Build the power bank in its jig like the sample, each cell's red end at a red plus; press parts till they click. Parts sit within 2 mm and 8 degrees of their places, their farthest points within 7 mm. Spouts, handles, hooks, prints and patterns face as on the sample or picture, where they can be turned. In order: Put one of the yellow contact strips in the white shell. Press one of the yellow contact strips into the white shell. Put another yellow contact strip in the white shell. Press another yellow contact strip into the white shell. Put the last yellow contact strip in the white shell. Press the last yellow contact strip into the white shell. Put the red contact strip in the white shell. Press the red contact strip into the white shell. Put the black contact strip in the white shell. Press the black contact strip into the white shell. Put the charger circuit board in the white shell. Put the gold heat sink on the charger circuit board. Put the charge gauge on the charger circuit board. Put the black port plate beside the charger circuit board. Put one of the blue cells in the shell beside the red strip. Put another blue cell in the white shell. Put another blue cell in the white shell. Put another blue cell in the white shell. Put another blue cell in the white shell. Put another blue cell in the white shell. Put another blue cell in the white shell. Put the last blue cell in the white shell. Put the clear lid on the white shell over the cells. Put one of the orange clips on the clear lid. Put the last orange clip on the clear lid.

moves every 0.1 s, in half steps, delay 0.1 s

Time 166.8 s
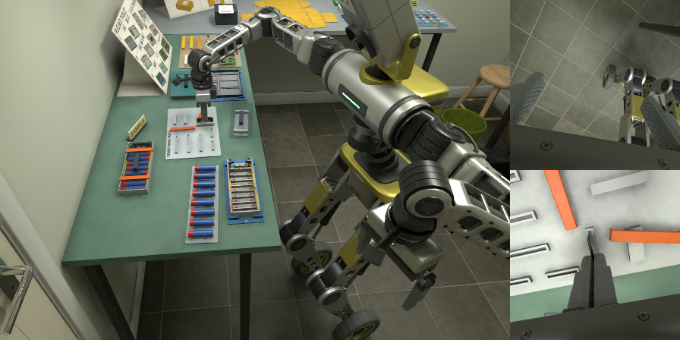C543 R460689522500600500486500599002e514623569 L559644339500600500454500589110e623621334

R550476421500502500500
R562492403e467486476 Le500500498
R565500397500502498500e456480467
R565502397
R567504395498502500500
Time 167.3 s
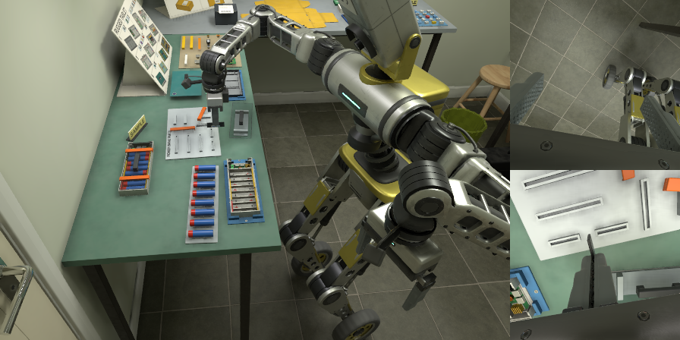C543 R473684502499600501487499599002e508621564 L559644339500600500454500589110e623621334

R567508397498502500500
R562512403
R550516419498502498500
R537516442e464494443
R520510468498502500500
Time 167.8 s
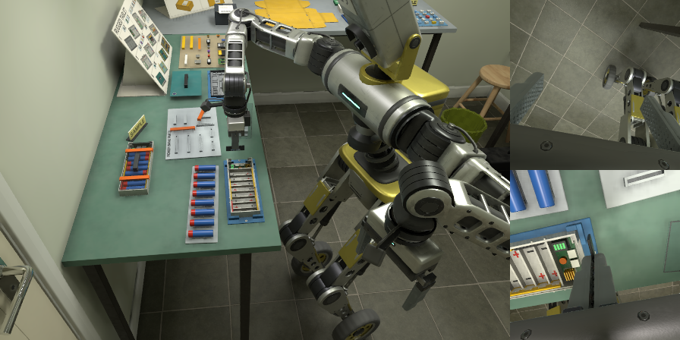C543 R490687475500600501488499599002e491618546 L559644339500600500454500589110e623621334

hold
hold
hold
hold
hold
R498508500499500508500
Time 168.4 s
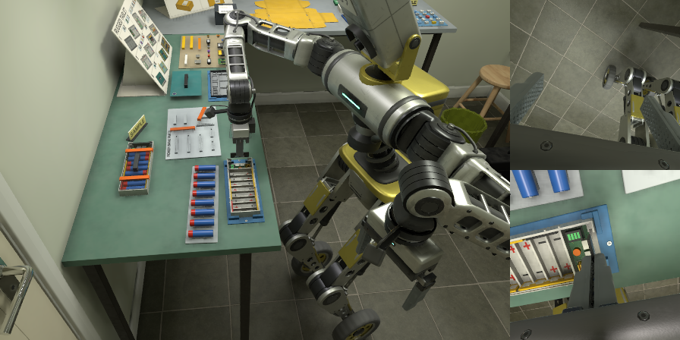C543 R492688471500600500489500599002e489618542 L559644339500600500454500589110e623621334

R498514500498500514500
R500512500
R500508502
R500506504
R500506504
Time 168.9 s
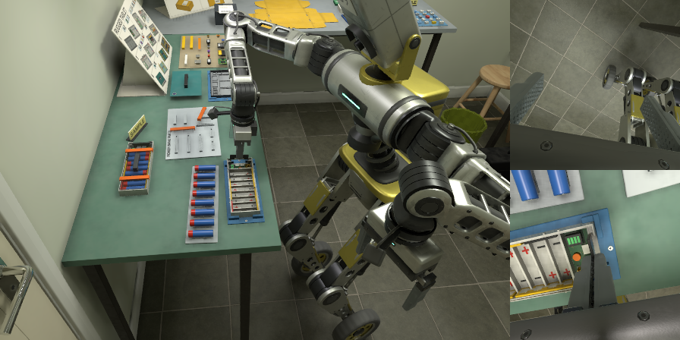C543 R492690471494600499489500599002e489619542 L559644339500600500454500589110e623621334

R500506502
R502504500
R504502500500500502500
R504502500500500500500
R502504500501500494500
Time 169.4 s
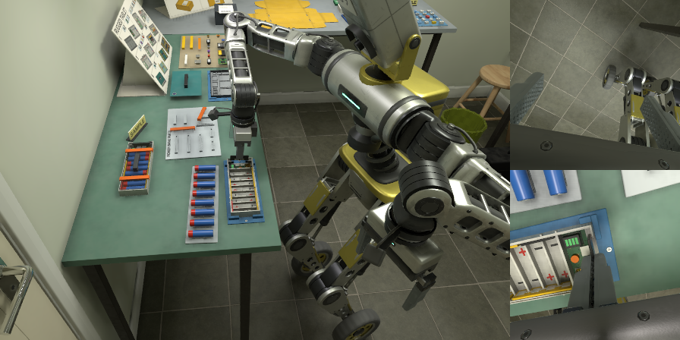C543 R492691472493600499489500599002e489619542 L559644339500600500454500589110e623621334

R500504500501500490500
R500506500501500492500
R498506500501500494500
hold
hold
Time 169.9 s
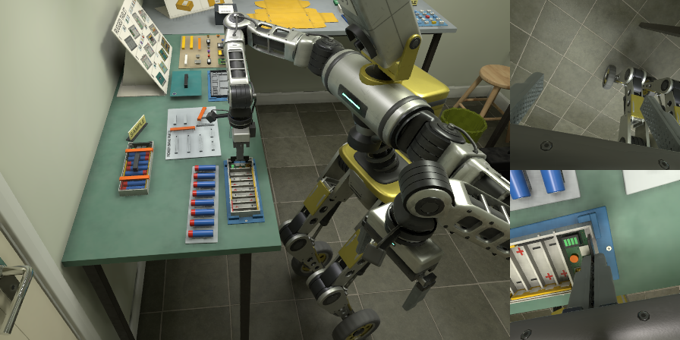C543 R492692472500600500489500599002e489620542 L559644339500600500454500589110e623621334

hold
R498512500
R500520500
R500522500
R498524500
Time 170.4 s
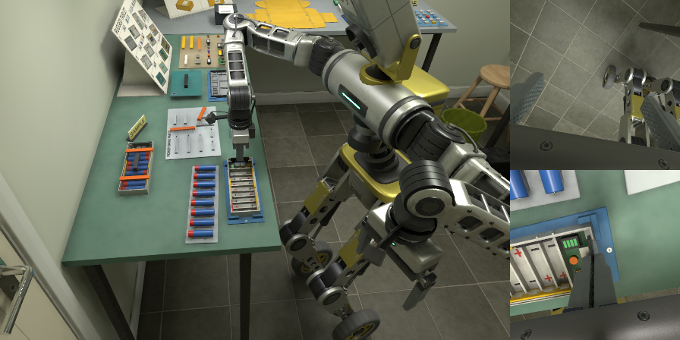C543 R492694472500600500489500599002e489621542 L559644339500600500454500589110e623621334

R498524500
R498522500
R500524500
hold
hold
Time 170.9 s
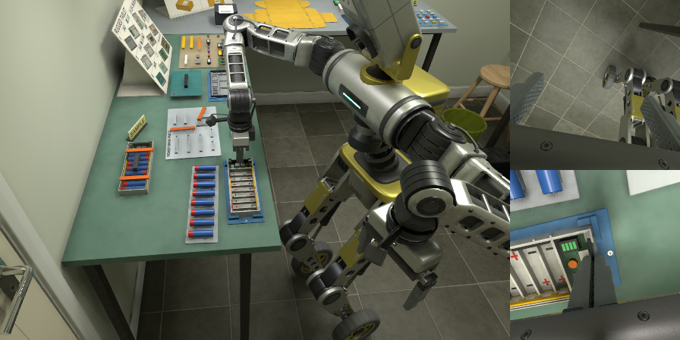C543 R492696472500600500489500599002e488621541 L559644339500600500454500589110e623621334

R500512500
R500504500500500500510
R500502500
hold
R498498500
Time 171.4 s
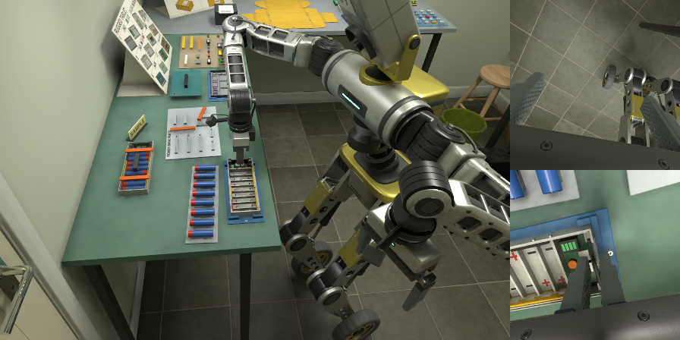C543 R492696472500600500489500599012e488622541 L559644339500600500454500589110e623621334

hold
hold
hold
R500492500
R500480498
R497464490
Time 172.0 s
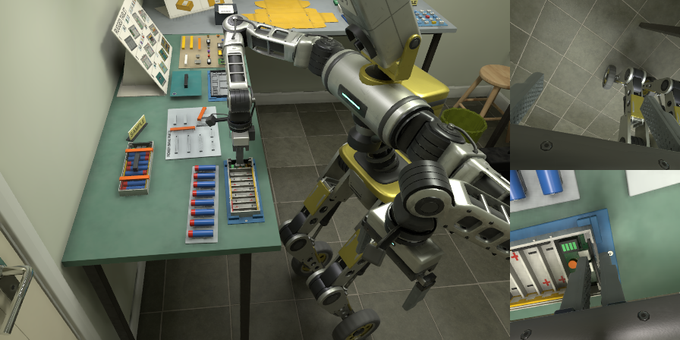C543 R492695472500600500489500599012e489621542 L559644339500600500454500589110e623621334

R491456473500500500514
R479470437e474478434
R469492402500502498500
R463502385
R464504383500502500500
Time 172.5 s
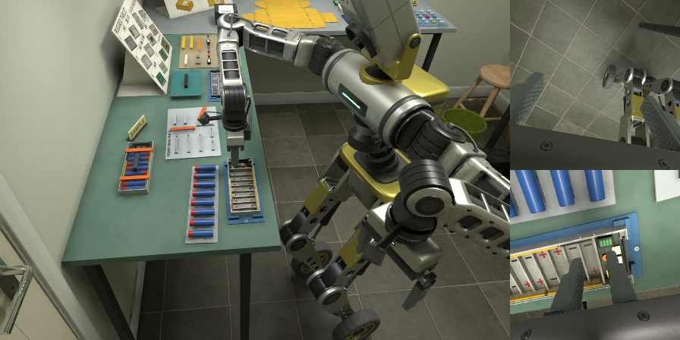C543 R488687459500600500490500599026e484617529 L559644339500600500454500589110e623621334

R464504383500504502500
R464504383
R463504385
R463504385498502500500
R463504387
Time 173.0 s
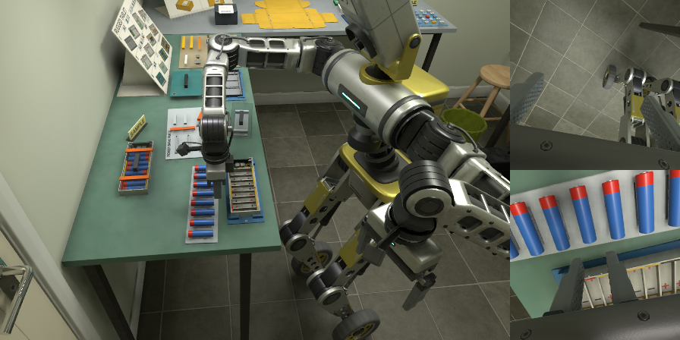C543 R477688423500600500492500600026e481621491 L559644339500600500454501589110e623621334

R466504393500502502500
R473502418500502502500
R480502447
R487502474
hold
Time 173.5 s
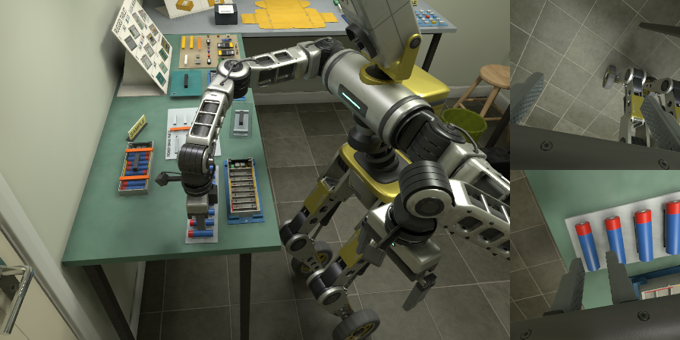C543 R470689402501600501494500600026e489624471 L559644339500600500454500589110e623621334

hold
R500500502
R500502502
R498516500
R498530500
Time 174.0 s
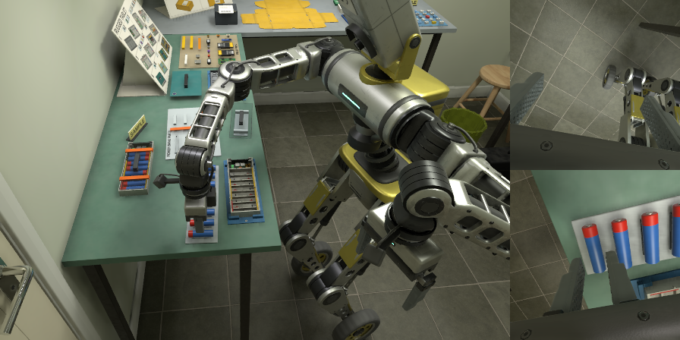C543 R469689401500600500494500600026e489625470 L559644339500600500454500589110e623621334

R498532500
R498524500
R500520500
R500518500
R500512500
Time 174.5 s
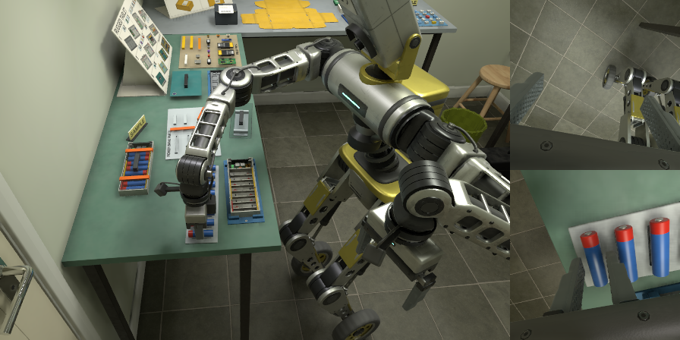C543 R469696401500600500494500600026e490628469 L559644339500600500454500589110e623621334

hold
hold
R500500500500500500474
hold
hold
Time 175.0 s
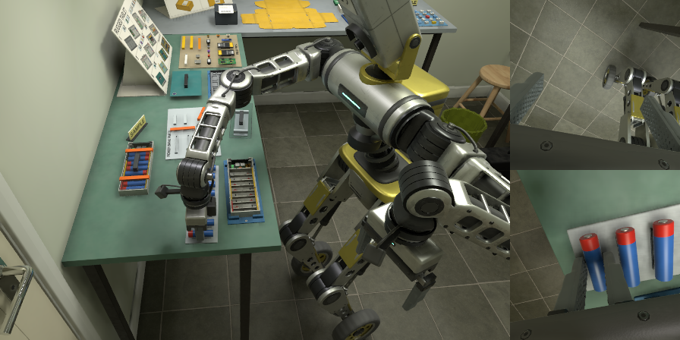C543 R469697401500600500494500600017e490629469 L559644339500600500454500589110e623621334

hold
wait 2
R500488500
R500474502
R503454504498500500500
R511442507492500499500
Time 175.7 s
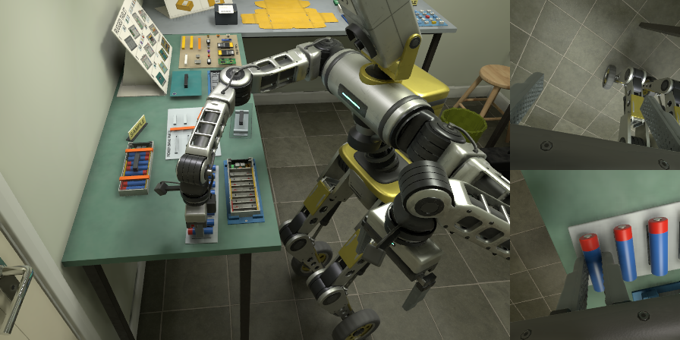C543 R469694401500600500494500600017e490628469 L559644339500600500454500589110e623621334

R530458520482498498500
R547482532474496497500e463480594
R554494537470496496500
R563500542468496494500
R578506554464496496500
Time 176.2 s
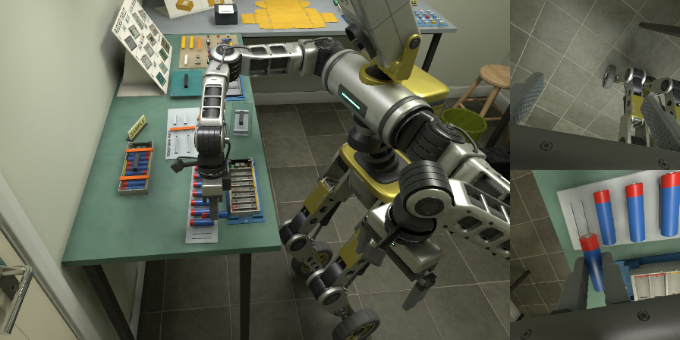C543 R482686410502597476491524597017e481622494 L559644339500600500454500589110e623621334

R584514558466496496500
R574518551476496495500
R552516536488498497500
R526510517
hold
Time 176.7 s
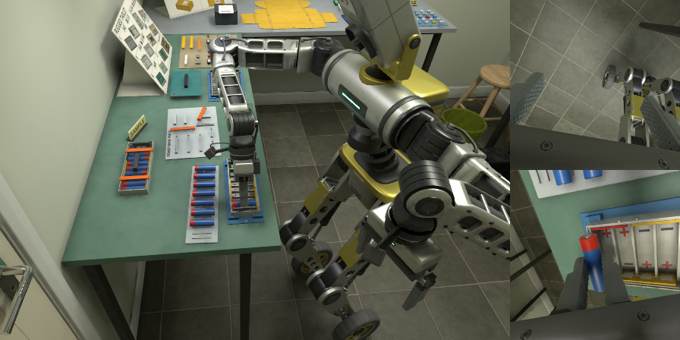C543 R497689421505591458490543590017e480626513 L559644339500600500454500589110e623621334

hold
R500500500
R500502500
R500506500500500502500
R498512500
R500516500
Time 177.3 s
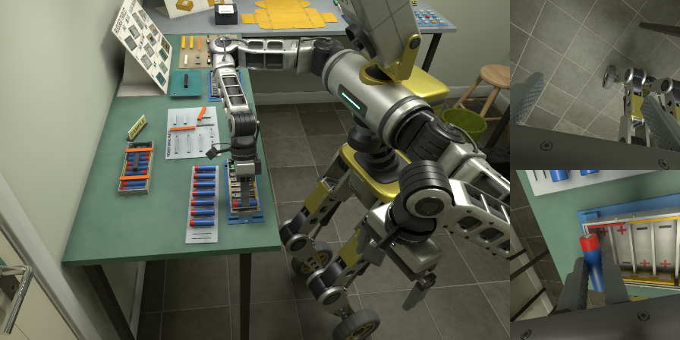C543 R498690421504591458490542590017e480627513 L559644339500600500454500589110e623621334

R500518500
R500518500
R500514500
hold
hold
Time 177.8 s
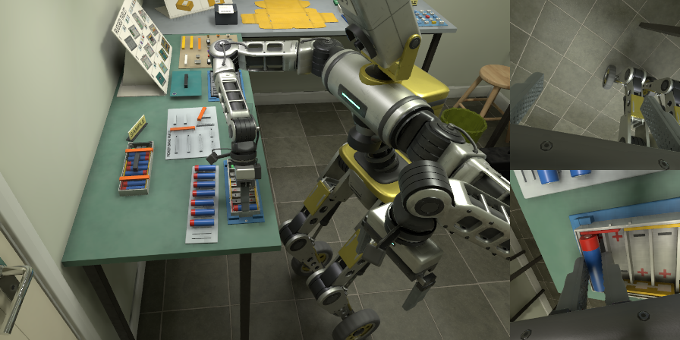C543 R498695421504591458490542590017e480629513 L559644339500600500454500589110e623621334

hold
R500500500500500500510
R500500500500500500505
hold
hold
hold
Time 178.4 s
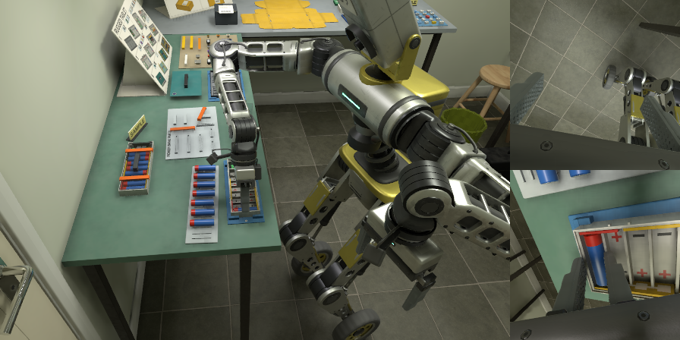C543 R498695421504591458490542590022e480629513 L559644339500600500454500589110e623621334

hold
R500490500
R498478500
R492462499502500500500
R481452494508500501504
R446472477524502503500
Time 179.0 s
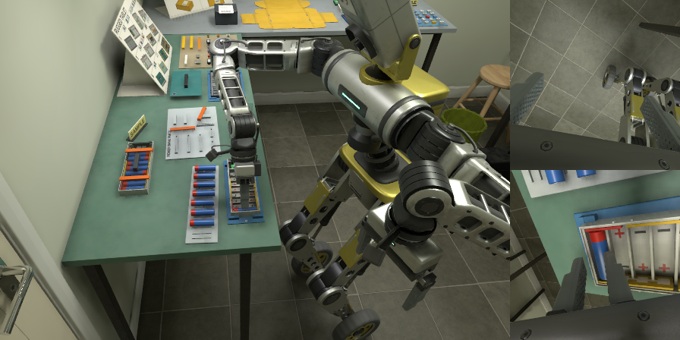C543 R497690421504591458490542590022e480627513 L559644339500600500454500589110e623621334

R413498466538504503500
R402508462542506503500
R408510465540504505500
R427508471532504504500
R450506480524504503500
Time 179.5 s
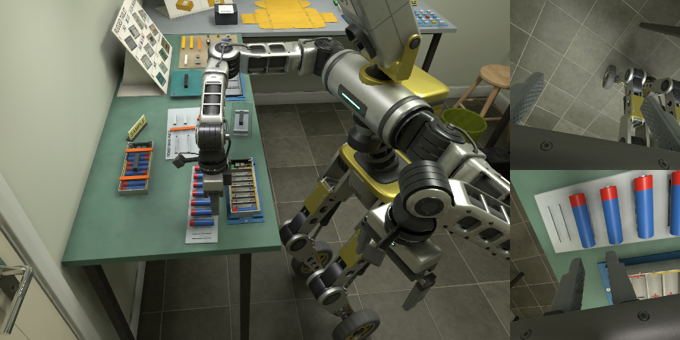C543 R476688413501599489493511599026e481622490 L559644339500600500454501589110e623621334

R471506490514502502500
hold
R498502502500500502500
hold
hold
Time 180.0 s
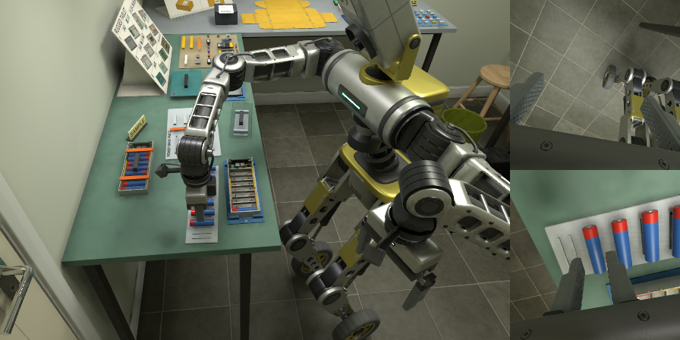C543 R469689410500600500494500600026e485622480 L559644339500600500454500589110e623621334

R500512500
R500528500
R500532500
R500526498
R500522500
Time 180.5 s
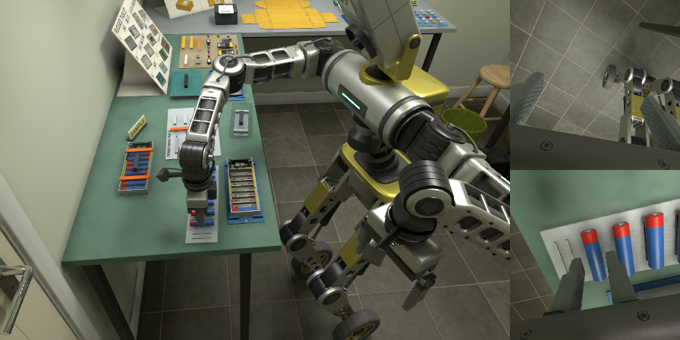C543 R469694410500600500494500600026e485626479 L559644339500600500454500589110e623621334

R500518500
R500512500
hold
hold
R500500500500500500474
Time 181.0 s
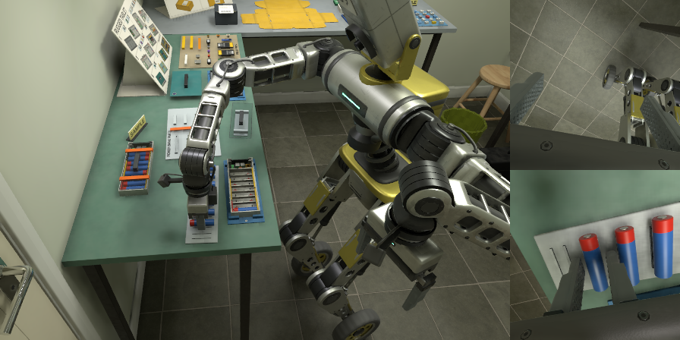C543 R469697410500600500494500600026e485627479 L559644339500600500454500589110e623621334

hold
hold
hold
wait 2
R500488500
R500476500
